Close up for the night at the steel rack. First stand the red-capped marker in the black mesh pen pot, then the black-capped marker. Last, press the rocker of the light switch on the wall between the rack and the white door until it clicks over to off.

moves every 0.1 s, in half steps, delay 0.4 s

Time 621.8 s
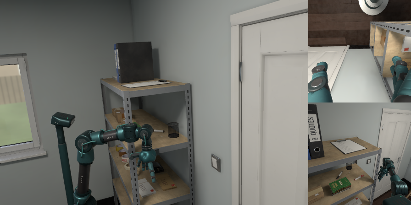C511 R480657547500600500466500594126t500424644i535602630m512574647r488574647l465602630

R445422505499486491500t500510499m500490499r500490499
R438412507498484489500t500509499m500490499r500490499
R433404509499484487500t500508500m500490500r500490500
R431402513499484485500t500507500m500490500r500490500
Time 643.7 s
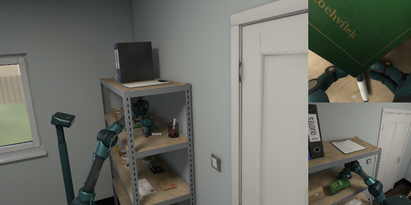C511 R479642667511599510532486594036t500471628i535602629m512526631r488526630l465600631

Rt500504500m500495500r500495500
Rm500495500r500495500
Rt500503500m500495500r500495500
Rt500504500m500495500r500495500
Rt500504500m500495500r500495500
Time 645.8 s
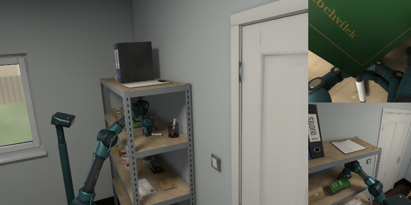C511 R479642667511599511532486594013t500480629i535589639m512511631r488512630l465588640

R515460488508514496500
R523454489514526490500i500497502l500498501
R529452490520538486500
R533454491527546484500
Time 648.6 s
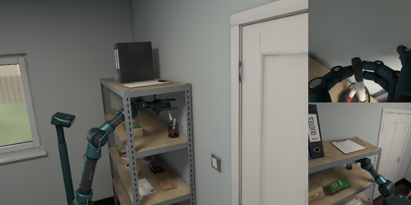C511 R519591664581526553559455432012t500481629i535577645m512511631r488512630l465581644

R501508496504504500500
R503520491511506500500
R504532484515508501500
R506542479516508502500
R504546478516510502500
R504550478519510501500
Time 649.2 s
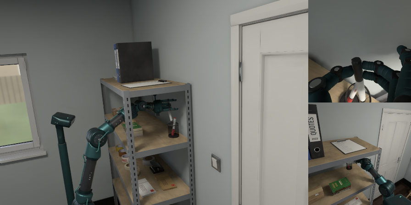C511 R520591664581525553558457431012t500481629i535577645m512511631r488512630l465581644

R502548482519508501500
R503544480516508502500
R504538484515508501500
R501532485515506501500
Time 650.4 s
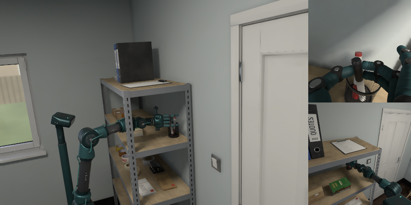C511 R522612654588511546547483414012t500481629i535577645m512511631r488512630l465581644

Rt500499500r500501500
Rt500497500m500503500r500503500
Rt500493500i500508496m500509500r500508500l500507496
Rt500493500i500514492m500510500r500508500l500511493
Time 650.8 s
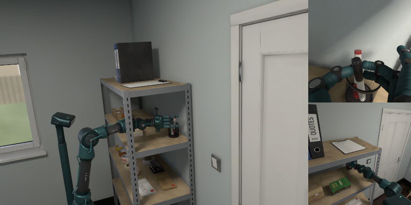C511 R522613654588511546547485413015t500479629i535577645m512512631r488514631l465582644

Rt500496500i500516490l500512493
Rt500500499i500513491l500511492
Rt500501500i500510493l500510492
Rl500508493
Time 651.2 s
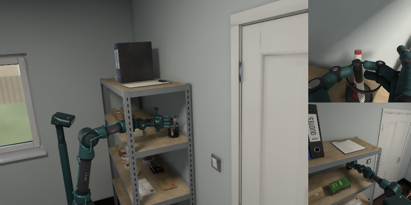C511 R522613654588511546547485413020t500477629i535579645m512515631r488517631l465583643

Ri500505497l500506495
Ri500505497
hold
hold
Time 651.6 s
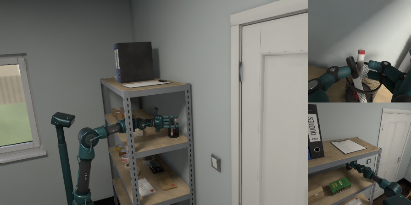C511 R522613654588511546547485413030t500474628i535596634m512523631r488522631l465597634

R483482489i500501499
R461466479
R434452476503498497500
R420454481507492494500
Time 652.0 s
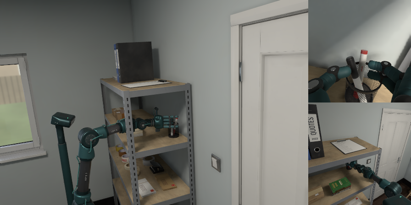C511 R522613654588511546547485413030t500475628i535602630m512523631r488523631l465603629

R403454485508486490500
R396456487509484486500
R390458491512482485500
R389460493512482485500
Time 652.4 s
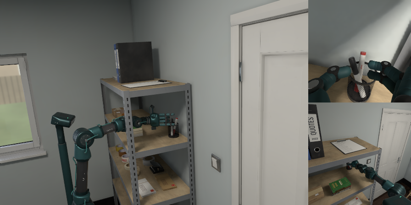C511 R513606650588509547548485413030t500475628i535601630m512523631r488523631l465603629

R390462491512482485500
R390462491513482483500
R391464489511482481500
R390464491511482481500
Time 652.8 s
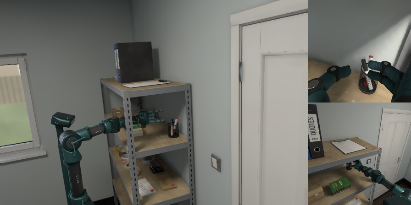C511 R492597648582497557556486418030t500475628i535601630m512523631r488523631l465603629

R388464491512484479500
R391464489513484477500
R392464488511486476500
R393462488512488474500
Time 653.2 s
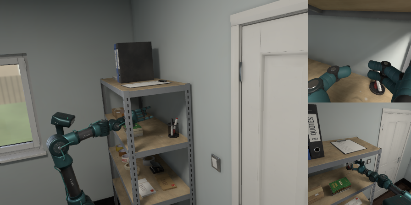C511 R470590647574483565563485424030t500475628i535601630m512523631r488523631l465603629

R392458486512490473500
R397456483512490473500
R397450479513492471500
R402444477513494471500
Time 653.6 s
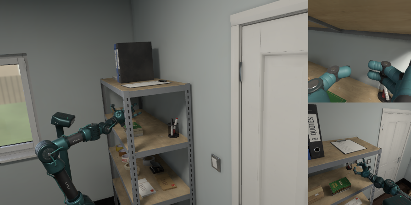C511 R447582644563466570568481429030t500475628i535601630m512523631r488523631l465603629

R409434475511496470500
R419424472511496470500
R435412474513500471500
R451400478512502473500
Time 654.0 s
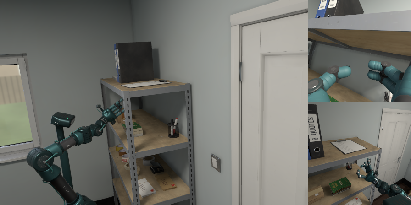C511 R429574641553451570568475431030t500475628i535601630m512523631r488523631l465603629

R470392484511502476500
R484386486512504479500
R500386487513504481500
R511386483513504483500
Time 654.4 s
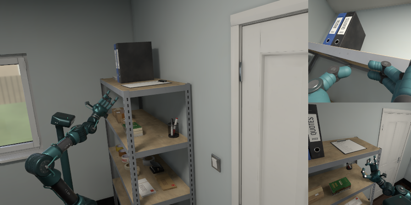C511 R413559636540436566563467430030t500475628i535601630m512523631r488523631l465603629

R518388479512506485500
R522388474511508487500
R529390468510510489500
R533394463510512489500
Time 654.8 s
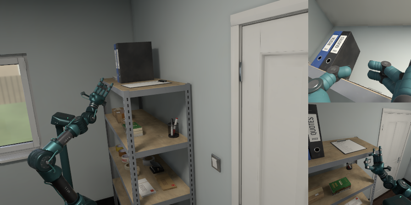C511 R409533632531425559555464425030t500475628i535601630m512523631r488523631l465603629

R536398456512512490500
R540400451512514492500
R544406444511518493500
R549414437511520493500
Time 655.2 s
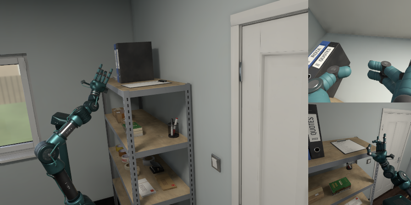C511 R413511627527419552547464420030t500475628i535601630m512523631r488523631l465603629

R552426428510520495500
R554440418510520497500
R551462414508516501500
R547482413508514503500
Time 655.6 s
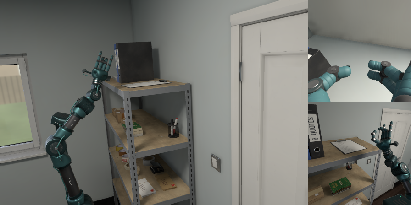C511 R421491616527414543536467413030t500475628i535601630m512523631r488523631l465603629

R544498416506512507500
R541508417505512508500
R541518417505510510500
R543530418502508511500
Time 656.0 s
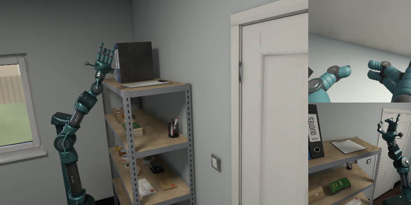C511 R429481603530412536526471408030t500475628i535601630m512523631r488523631l465603629

R548542417501508513500
R554556422500510517500
R559568432499510519500
R563576451497508520500
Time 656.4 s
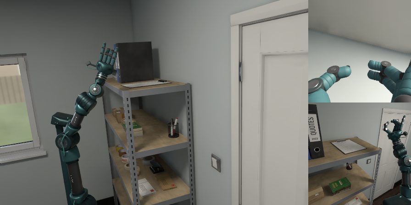C511 R439483584538413531520475405030t500475628i535601630m512523631r488523631l465603629

R568582466496508522500
R571586481494508521500
R571590492492506521500
R571592499492504523500
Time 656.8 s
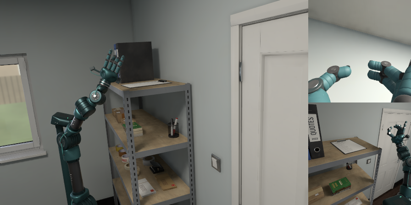C511 R450495569550418529517477404030t500475628i535601630m512523631r488523631l465603629

R571592505492504523500
R567594508492502523500
R565594509490502522500
R565596509490500522500
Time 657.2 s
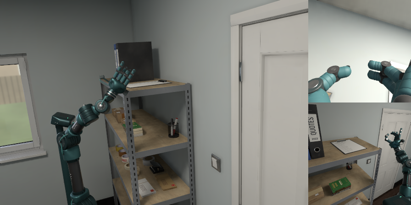C511 R464513566562427529516475404030t500475628i535601630m512523631r488523631l465603629

R564598511490500522500
R562598510490498522500
R560600511489498524500
R561600508491496524500
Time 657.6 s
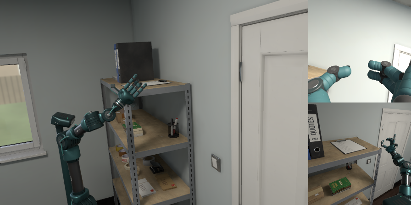C511 R478532567572438532518472406030t500475628i535601630m512523631r488523631l465603629

R559600509492496523500
R559602509492496523500
R554602509490494522500
R553602507489492524500
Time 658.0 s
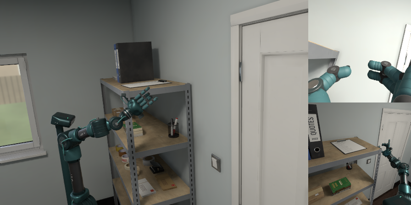C511 R490552569580452536523469408030t500475628i535601630m512523631r488523631l465603629

R554602505491492524500
R552602504492492523500
R552604504492492523500
R550604504492492523500
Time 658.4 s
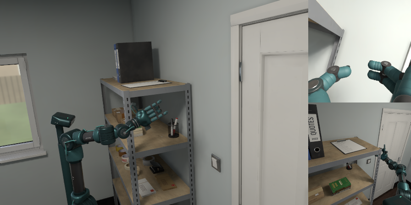C511 R502572571585466541531468410030t500475628i535601630m512523631r488523631l465603629

R550604504493492525500
R551606502493490525500
R551604502494490523500
R549606501494490523500
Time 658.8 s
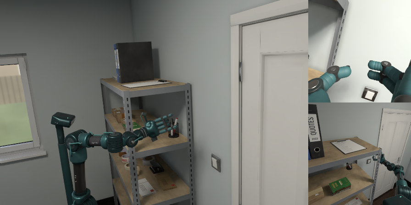C511 R512593572586482547541469414030t500475628i535601630m512523631r488523631l465603629

R549606501494490523500
R549606501492490523500
R551606502494490523500
R551604502494490523500
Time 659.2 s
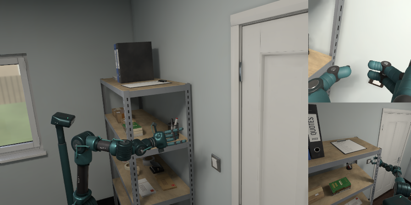C511 R522615573585498553551472418030t500475628i535601630m512523631r488523631l465603629

R551602502494490523500
R546592502494492521500
R544586501495494519500
R544574503496494516500
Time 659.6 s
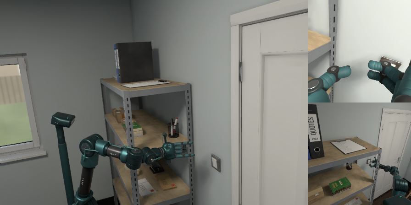C511 R532636573580514559560477423030t500475628i535601630m512523631r488523631l465603629

R543564505497494514500
R528540504497496509500
R513516500
hold
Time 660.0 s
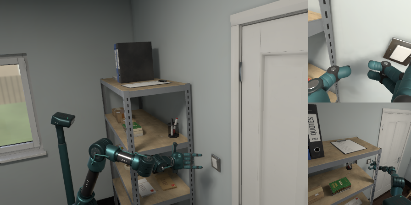C511 R541655574574527562567484428030t500475628i535601630m512523631r488523631l465603629

R500500500
hold
R506504502
R519514505500500504500
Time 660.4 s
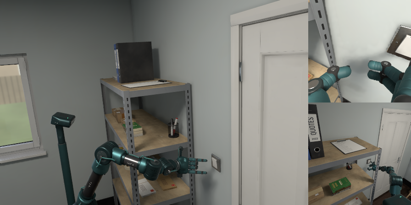C511 R546662574570532564570486430030t500475628i535601630m512523631r488523631l465603629

R533518510500498504500
R534510511
R525502507
R513498505
hold
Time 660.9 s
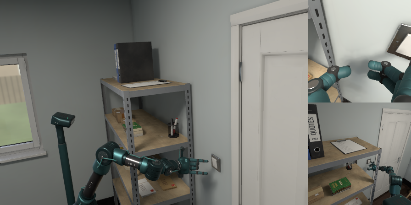C511 R548663575570533564570487430030t500475628i535601630m512523631r488523631l465603629

hold
hold
R509498503
R519500507
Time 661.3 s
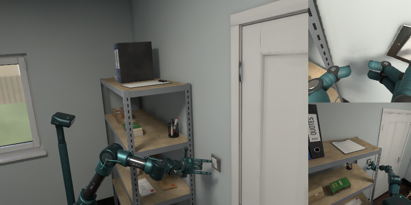C511 R553664576569533564571487430030t500475628i535601630m512523631r488523631l465603629

R524500509
R521500508
R517500506
R513500505
R509500503
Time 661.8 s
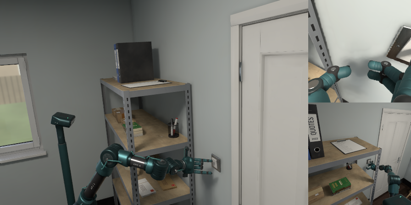C511 R554664577569533564571488430030t500475628i535601630m512523631r488523631l465603629

R506500502
Ri500502498
hold
Ri500503497
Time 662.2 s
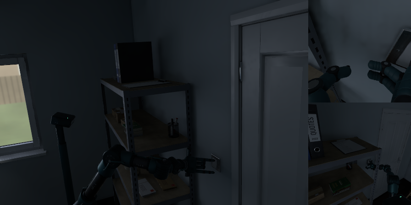C511 R558664578570533564570487430030t500475628i535602630m512523631r488523631l465603629

R496500499t500497500m500503500r500503500
R481500493t500494500i500503496m500507500r500507500
R462500486t500493500i500504496m500507499r500507499
R441500480
R438500477r500503500
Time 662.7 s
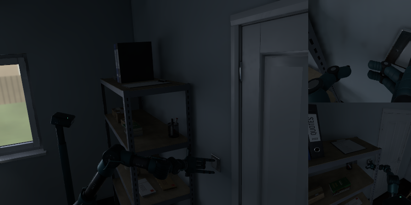C511 R558664578571532563569487429030t500475628i535601631m512523631r488523631l465603629

R445500482i500503497m500501500
R462500486
R481500495
hold
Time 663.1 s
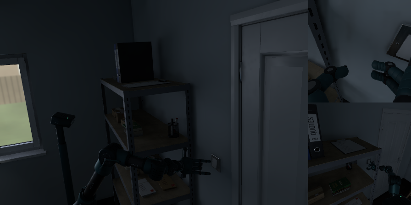C511 R550664575570532564570487430042t500469628i535601630m512530630r488530630l465603629

hold
hold
hold
hold
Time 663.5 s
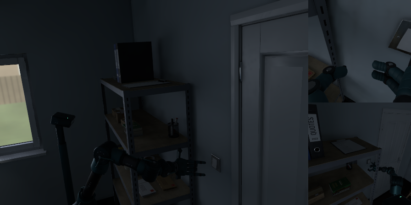C511 R543664573570533564570487430044t500468628i535601630m512530630r488531631l465603629

hold
hold
hold
hold
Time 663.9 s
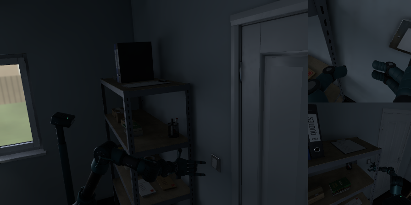C511 R543664573569533564570487430044t500468628i535601630m512530630r488531631l465603629

hold
hold
hold
hold
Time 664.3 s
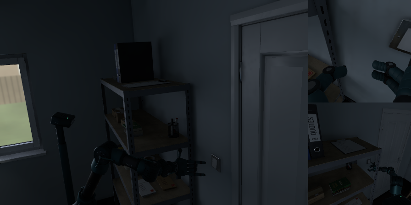C511 R543664573569533564570487430044t500468628i535601630m512530630r488531631l465603629

done
